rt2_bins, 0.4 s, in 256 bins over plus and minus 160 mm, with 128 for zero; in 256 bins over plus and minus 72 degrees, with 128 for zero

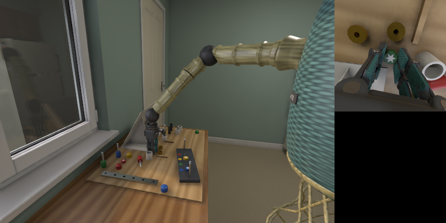R 799 -283 29, 0 1 -100, -6 100 1, 26. Base. Camera 332 539 563, 39 -88 -28, -91 -41 1

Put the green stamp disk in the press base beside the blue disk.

0 128 128 134 128 128 128 217 128 128 128
